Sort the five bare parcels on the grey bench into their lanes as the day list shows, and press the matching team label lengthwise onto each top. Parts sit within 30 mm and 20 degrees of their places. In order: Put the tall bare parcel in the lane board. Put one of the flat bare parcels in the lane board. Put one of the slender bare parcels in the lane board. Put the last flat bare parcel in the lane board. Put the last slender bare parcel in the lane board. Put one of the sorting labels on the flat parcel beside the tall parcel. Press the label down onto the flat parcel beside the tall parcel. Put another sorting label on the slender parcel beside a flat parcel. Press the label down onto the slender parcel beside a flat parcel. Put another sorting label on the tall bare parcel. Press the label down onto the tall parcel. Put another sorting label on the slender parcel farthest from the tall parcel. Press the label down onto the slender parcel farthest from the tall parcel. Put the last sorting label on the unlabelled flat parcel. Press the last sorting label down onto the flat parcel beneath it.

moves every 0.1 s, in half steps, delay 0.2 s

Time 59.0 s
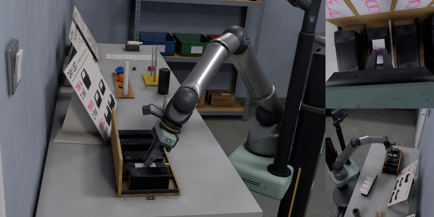C522 R502658529457590493484500599013e572572604

R500508500
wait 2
R500500500
R503490502
R512474507
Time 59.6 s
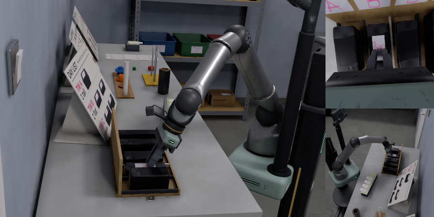C522 R503659529457590493484500599013e572572604

R523462519
R531462545500502500500
R535470573500502503500
R535482588500504503500
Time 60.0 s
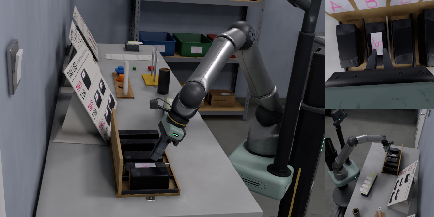C522 R507652534457590493485500599013e578566609

R530492594500506503500
R526498596
R528500597500504500525
R528500597500504500500
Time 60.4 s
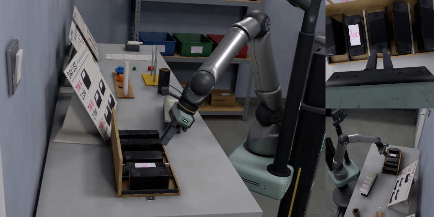C522 R514650555454589494488500599013e594558620

R528500597500504503500
R528500597500504503500
R526500596502506501500
R526500596502506501500
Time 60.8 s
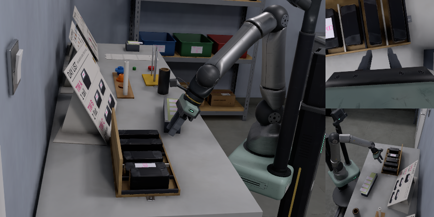C522 R520650576452588495491500600038e612554626

R528500597499504502500
R528498597499504502500
R528500597502504501500
R527500595502504501500
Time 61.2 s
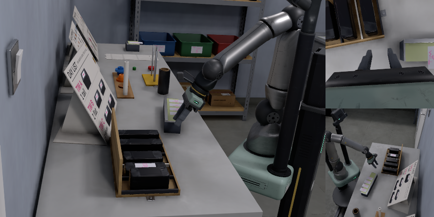C522 R526649598451587497494501600038e629553628

R527500595500504503500
R526500593500504503500
R523500589502504501500
R519500571502504501500
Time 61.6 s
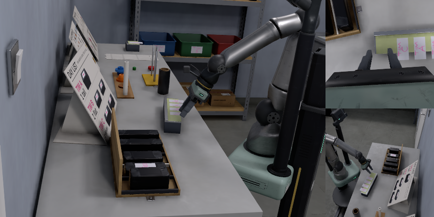C522 R532649619449586498497500600038e640555631

R514500548
R507500525
hold
hold
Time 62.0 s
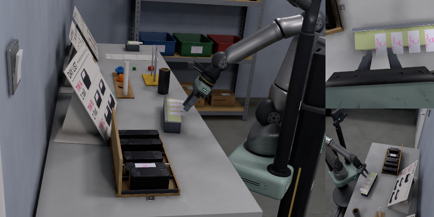C522 R535649631449586499499500600038e645556633

R500500500
hold
R492510501
R483520500
R483524500
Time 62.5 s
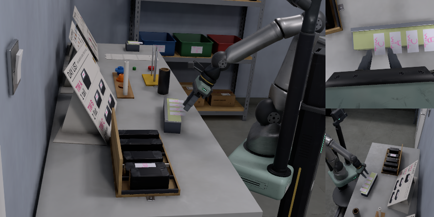C522 R535650631449586500499500600038e644556633

R492524501
R497520500
R498514499
hold
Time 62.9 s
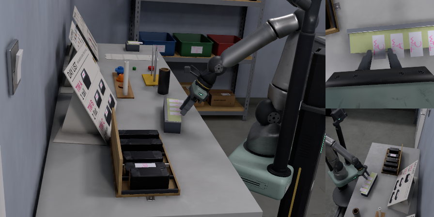C522 R532655631449586500499500600038e637554632

R500502500
hold
R500500500500500500495
hold
hold
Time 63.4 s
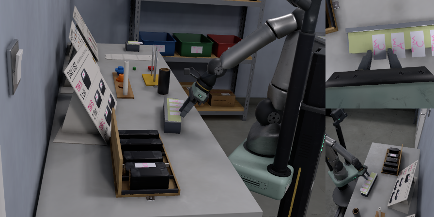C522 R532656631449586500499500600038e637554632

R500500500499500502495
hold
R500500500500500500495
hold
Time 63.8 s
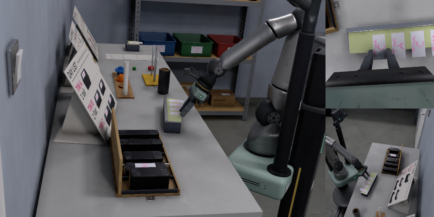C522 R532656631448585499499500600032e637554632

R499500502500502500495
hold
R500500500500500500500
hold
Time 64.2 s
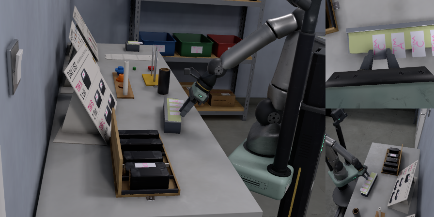C522 R532656631448586500500500600032e637554632

hold
R500492500
R498482499
R492472487
R483466470
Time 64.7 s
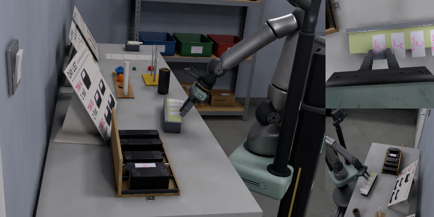C522 R532655631448586499499500600032e638555632

R470474443500496497500
R458486422501492496500
R453494413501492496500
R454498414501492496500
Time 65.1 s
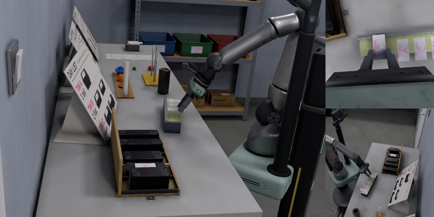C522 R527649621450586499497500600032e633554630

R454500414500492497500
R453502413498494496500
R453500413498494496500
R453500413500492497500
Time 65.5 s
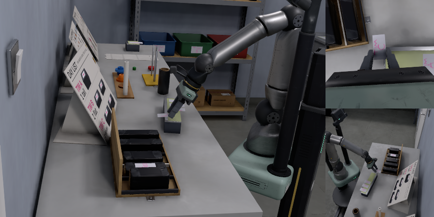C522 R517649602453588497492500600032e618553628

R454502411500492497500
R453504413501492496500
R456504415
R458504422
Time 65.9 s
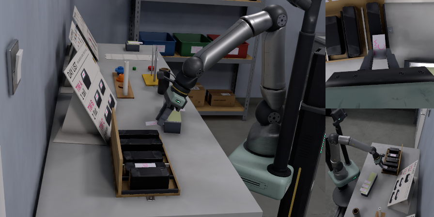C522 R506649582456590494487500599032e600556625

R466506438
R476506458e469512477
R488502479e488506486
Re498502496
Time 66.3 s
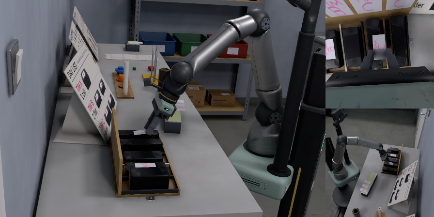C522 R498650567457590494485500599032e588560620

hold
hold
R500510500500498500500
R500520500
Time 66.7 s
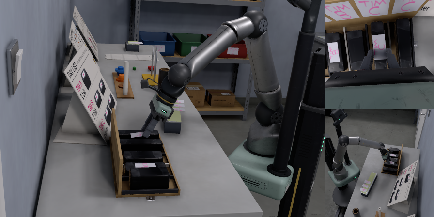C522 R497650565456590494485500599032e588560619

R500522500500498500500
R501518498
R500512500
R500508500500500500510
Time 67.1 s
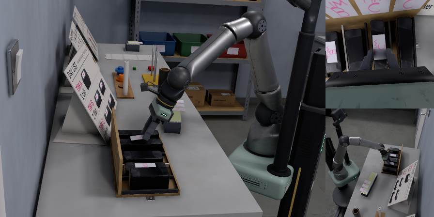C522 R497654565456590493484500599032e586561619

R500504500500500500506
hold
R500500500
R500498500
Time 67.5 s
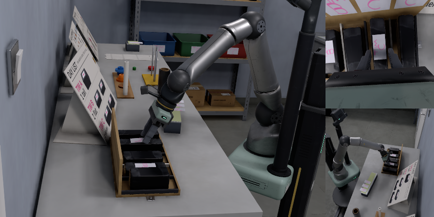C522 R497656565457590493484500599037e586561618

R496492499
R490486497500500500495
R475490497
R459496495500500500495
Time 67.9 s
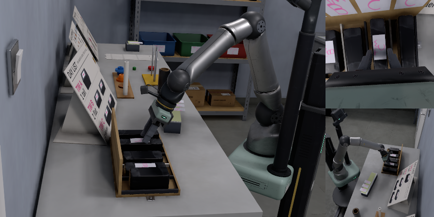C522 R496654565456590493484500599032e586561618

R458504494
R466510495500500500495
R481514496
R491514498500500500495
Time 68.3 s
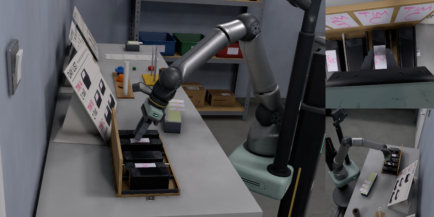C522 R489654564457590493484500599022e579564617

R498510499
R500506500500500500495
R500500500
R503494502
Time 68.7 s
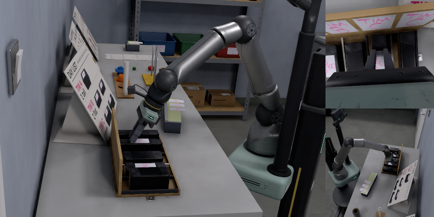C522 R487656563457590493484500599013e578565617

R519492504
R532496504
R525506503
R509514502
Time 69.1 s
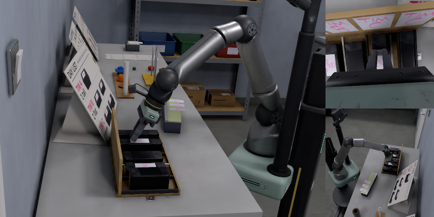C522 R489655564457590493484500599013e581563617

hold
R500506500
R500500500
R504494501
R518492503
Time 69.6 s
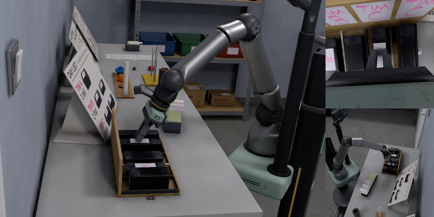C522 R492656564456590493484500599013e582563617

R531496505
R523506502
R510514500
R502510501
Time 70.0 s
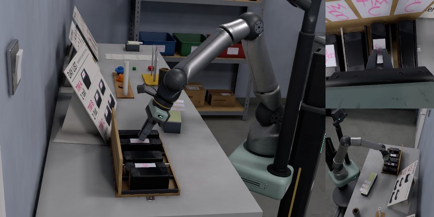C522 R496655565457590493484500599013e585561618

hold
hold
R502498501
R503490502
R513478512
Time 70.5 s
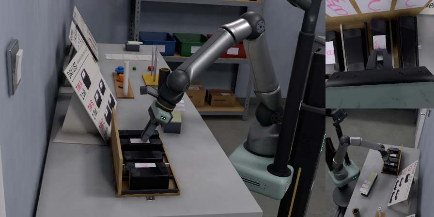C522 R497656565457590493484500599013e586561618

R526472529
R536476552499502502500
R543484574499506502500
R545492588500506503500
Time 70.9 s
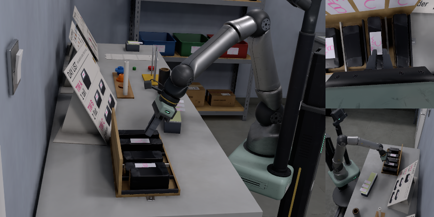C522 R502651572456590493484500599013e594558622

R544498592500506503525
R542500591500506503500
R542500591500504503500
R542500591499506502500
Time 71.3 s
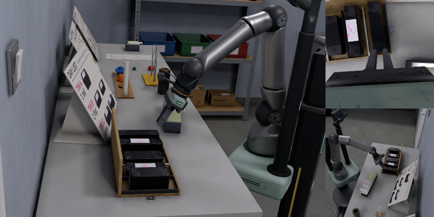C522 R512650592453588495489500599038e611554627

R542500591499506502500
R542500591500506503500
R542498591
R542498591502504501500
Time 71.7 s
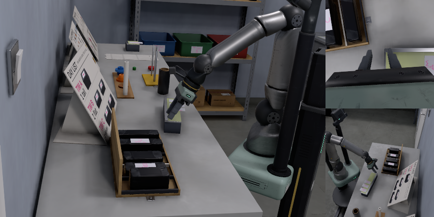C522 R521649612451587496493501600038e627553629

R542500591500506503500
R542500588500506503500
R538500583502506501500
R530500567502504501500
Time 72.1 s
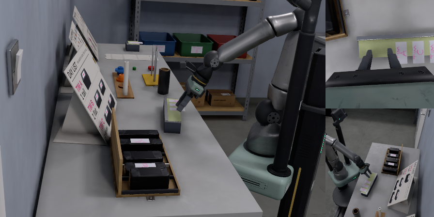C522 R530649632449586498496501600038e639555632

R521502545
R511502523500502500500
R502500507
hold
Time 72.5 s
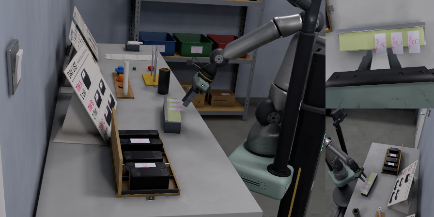C522 R535649643449586499498501600038e644556634

hold
R490510500
R482520501
R484526501
R493524500
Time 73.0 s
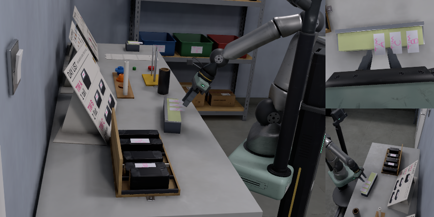C522 R534651643449586499499500600038e641555634

R496520499502500501500
R497514500
R500508500
hold
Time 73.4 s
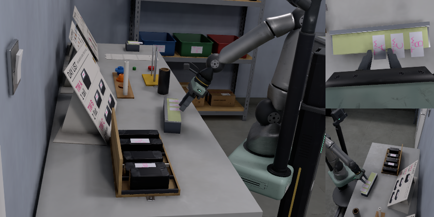C522 R532656643448586500499500600038e636554634

hold
R500498500500500500495
hold
hold
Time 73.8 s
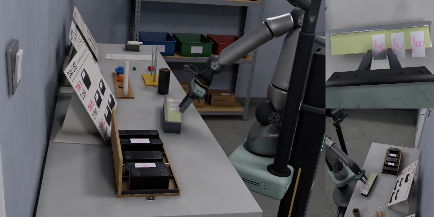C522 R532656643448586500499500600038e636554634

R500500500500502500495
hold
R500500503500500500495
hold
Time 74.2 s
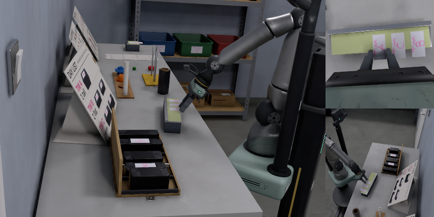C522 R532656643448586500499500600032e636554634

R500500500
hold
hold
R500492500
